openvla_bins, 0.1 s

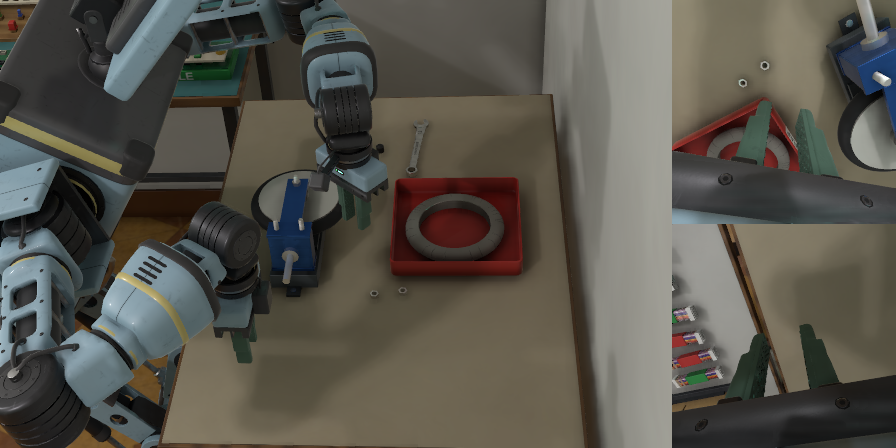R -126 169 1572, 8 75 66, 10 -67 74, 30. L 32 -12 1774, 8 74 66, -69 -44 58, 24. Base. Camera 1322, -9 -75 -66

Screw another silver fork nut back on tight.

128 128 128 128 128 128 69 133 142 134 123 95 99 56 128 128 128
